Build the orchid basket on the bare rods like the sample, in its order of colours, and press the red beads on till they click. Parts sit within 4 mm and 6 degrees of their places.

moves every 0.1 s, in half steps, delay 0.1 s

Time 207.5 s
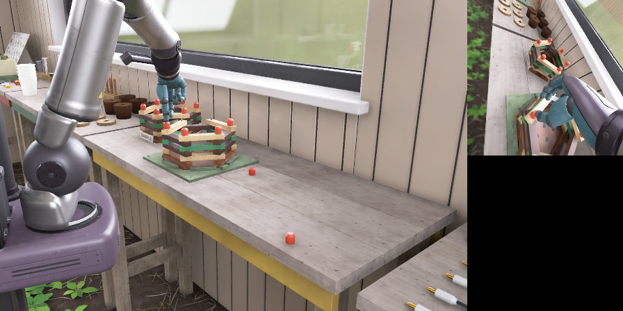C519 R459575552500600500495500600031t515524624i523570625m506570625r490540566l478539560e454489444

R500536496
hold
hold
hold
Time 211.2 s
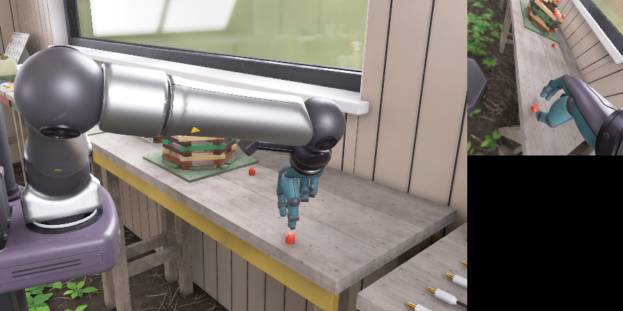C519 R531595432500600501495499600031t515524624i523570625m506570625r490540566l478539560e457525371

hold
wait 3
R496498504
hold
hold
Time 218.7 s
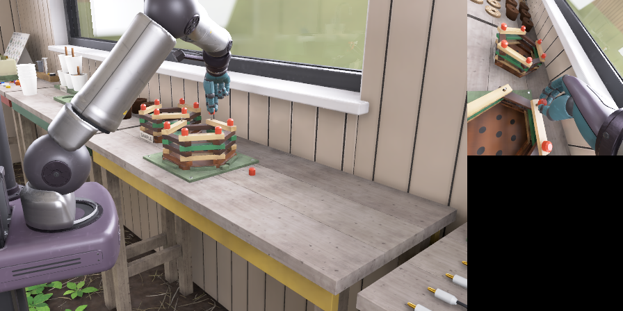C519 R490574569499600504495496600009t516539624i523564625m503561625r490540566l478539560e478503455

R498518498
hold
hold
hold
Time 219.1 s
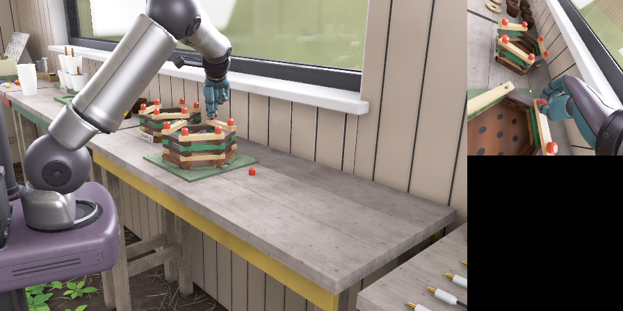C519 R489578569500600504495496600009t516539624i523564625m503561625r490540566l478539560e478504456

Rt500507498i500497499m500497499
R500498496t500501500i500499500m500499500
R500496496t500498500i500502500m500502500
R500492498t500496500i500504500m500504500
R500482498496500500500t500487500i500510500m500510500
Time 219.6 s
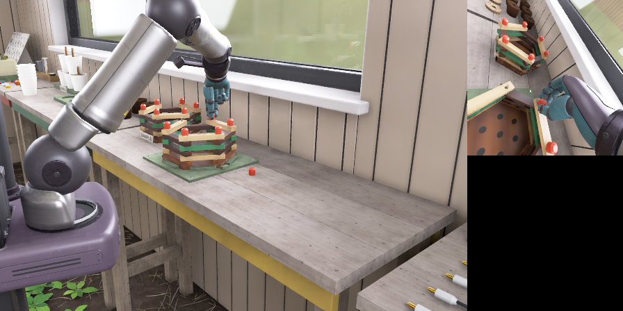C519 R490578569500600503495497600012t516537625i523566626m503562625r490540566l478539560e478504456

R498470500494500498500t499487500m502510500
R497466510494500498500i500502500m503504500
R497468520i501496500
R498480532t500499500
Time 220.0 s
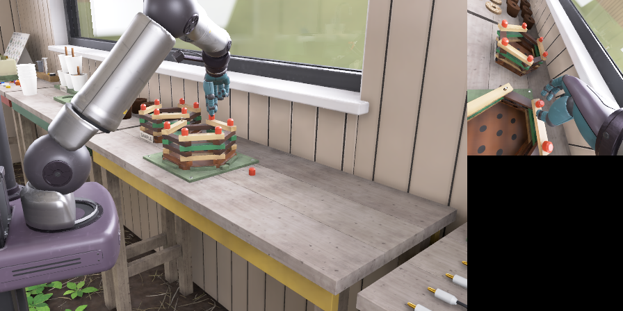C519 R489574570500600501495499600033t515525625i523574626m505571625r490540566l478539560e477503457

R497494538
R498508528
R499516512
R500522500
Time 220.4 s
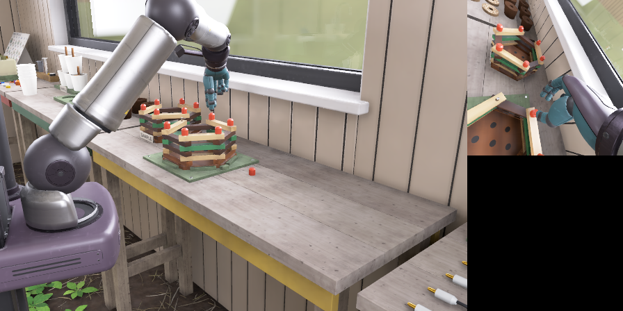C519 R489573576500600500495500600031t515524624i524570626m506570625r490540566l478539560e477505463

R498524498
R498528498
R498534498t500501500
Rt500502500
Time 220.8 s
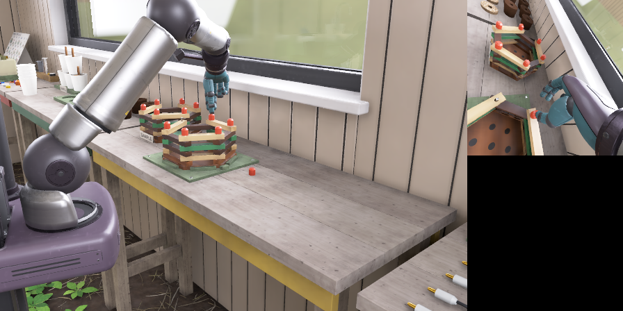C519 R489575576500600500495500600032t515522624i524570626m506570625r490540566l478539560e477506464

R500534496
hold
Rt501502501
hold
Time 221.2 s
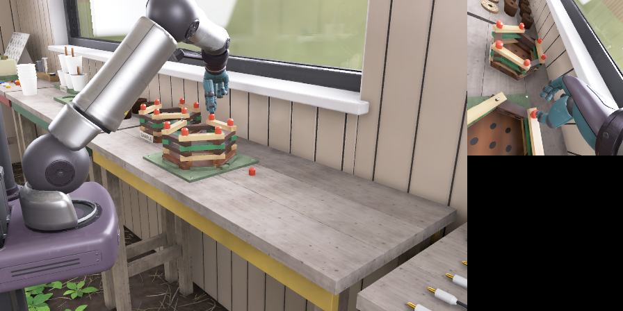C519 R489575576501600499495501600031t514523624i524570626m506570625r490540566l478539560e477506465

R500530498
R500512498t502502501e512508493
R500490498
R502468498
R503448492
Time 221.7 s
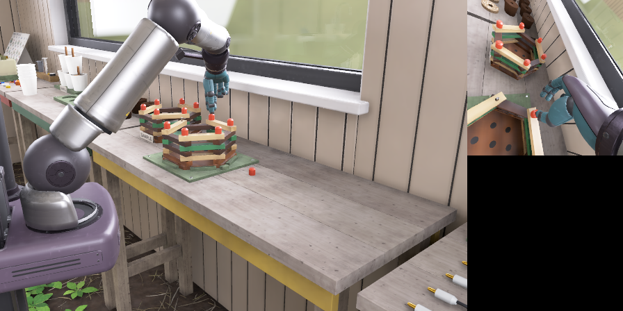C519 R489574576500600499495501600030t516525625i524570626m506570625r490540566l478539560e478506464

R519450457t500499500
R537468421t499499500
R551486394
R556496384t499499500
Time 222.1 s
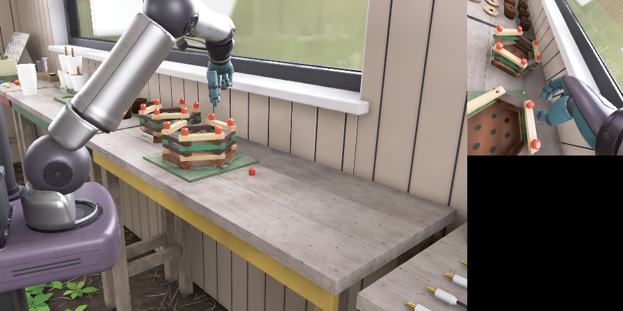C519 R495567566500600500495500600030t515525625i524570626m506570625r490540566l478539560e477502453

R558506382
R558516382
R557532388
R553550392
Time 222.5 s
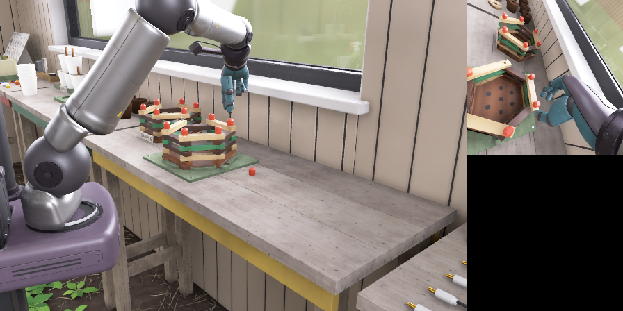C519 R504569548501600500495500600031t515524625i524570626m506570625r490540566l478539560e477501441

R548568403e523524430
R544580411
R539590419
R535590429
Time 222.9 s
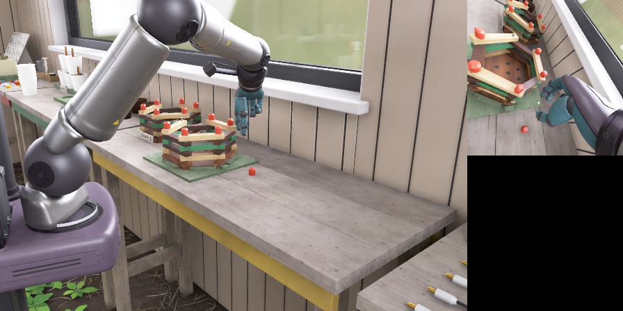C519 R514583529500600500495500600031t515524625i524570626m506570625r490540566l478539560e481506426

R526576444
R519556459
R508530475
hold
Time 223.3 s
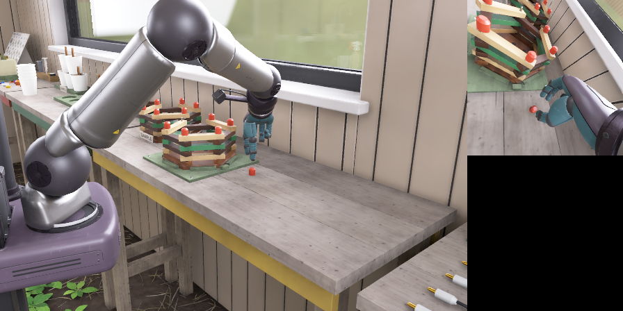C519 R518594521500600500495500600031t515524625i524570626m506570625r490540566l478539560e485510421

R500502496
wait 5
R498500500
hold
hold
hold
R498516498
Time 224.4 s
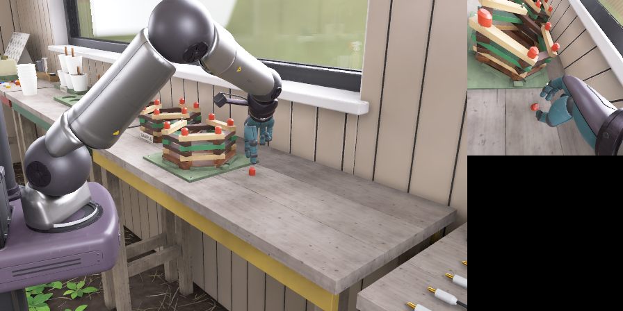C519 R518595521500600500495500600031t515524625i524570626m506570625r490540566l478539560e485510420

R498534498
R498546500
R498546500
R498530500
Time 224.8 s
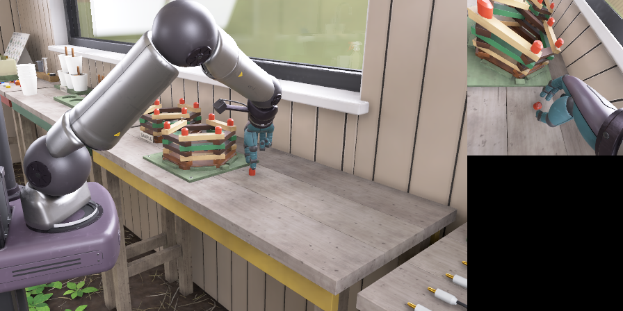C519 R518600521500600500495500600031t515524625i524570626m506570625r490540566l478539560e487512421

R498514498
hold
hold
hold
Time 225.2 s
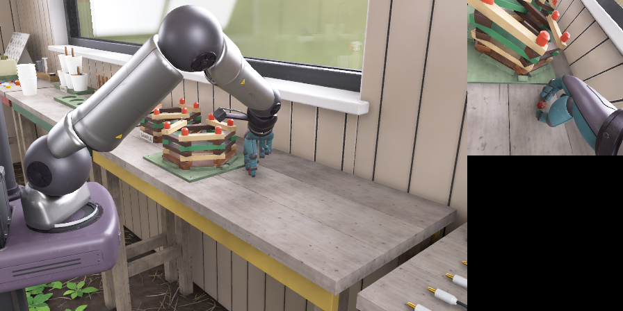C519 R518604521500600500495500600031t515524625i524570626m506570625r490540566l478539560e489514422

Rt500508500i498497500m498496501
Rt501511499i498494499m498495500
Rt501511499i499494499m498495499
Rt502512498i499494498m500494498
Rt502511498i499494499m500494499
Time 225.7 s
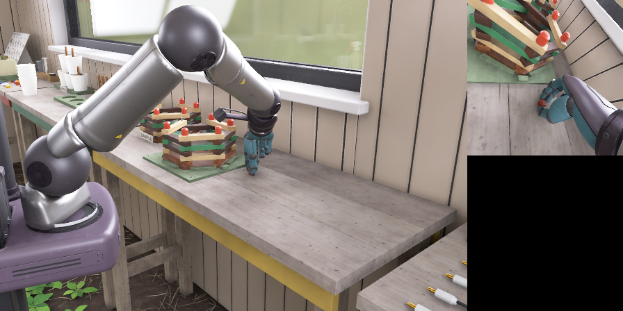C519 R518604521500600500495500600013t516535624i522564625m504564624r490540566l478539560e489514421

Rt501512497m500495499
Rt501514496m500495499
Rt500514496m501494498
Rt500514495
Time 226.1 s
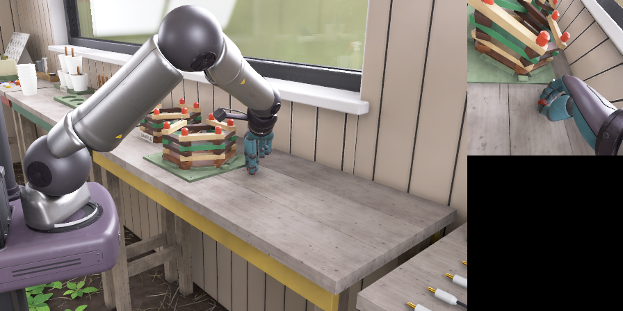C519 R518604521500600500495500600009t516538624i522565625m504561625r490540566l478539560e489514421

Rt499515495
hold
hold
R498476498
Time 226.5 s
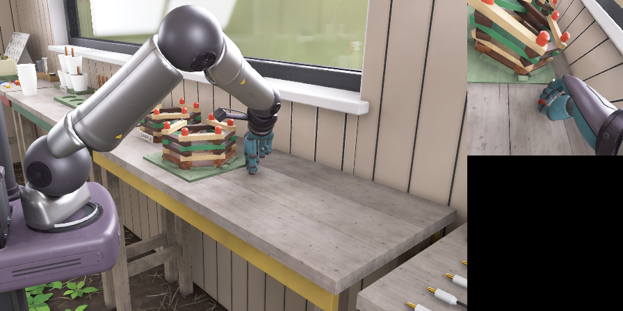C519 R518604521500600500495500600009t516539624i522565626m504562625r490540566l478539560e489514421

R498450500
R490416507
R481396515
R470386526
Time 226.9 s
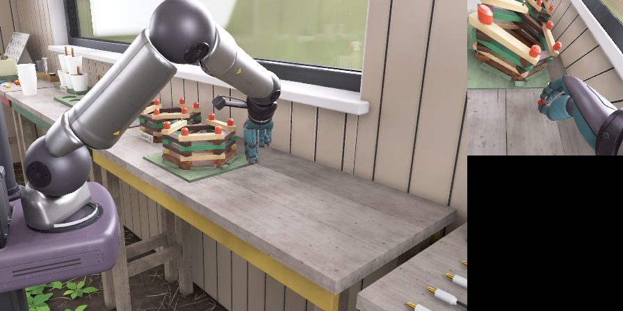C519 R517592522500600500495500600009t516539624i522565626m504562625r490540566l478539560e483508421

R458386535502500502500
R443400548
R428420561
R415450576502500500500
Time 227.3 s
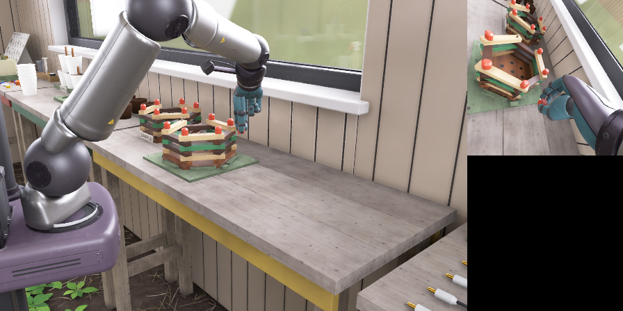C519 R509575528500600501495499600009t516539624i522565626m504562625r490540566l478539560e477502423

R405476583
R401492585
R401498585502500500500
R401498585
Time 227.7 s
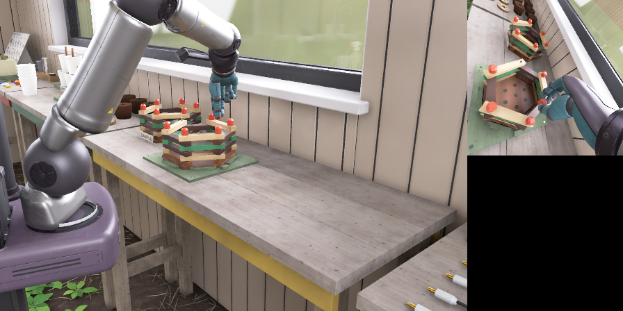C519 R493571543500600501495499600009t516539624i522565626m504562625r490540566l478539560e471497433

R401498585504500502500
R403498583e482494565
R411500576e484498563
R430506559e488500553
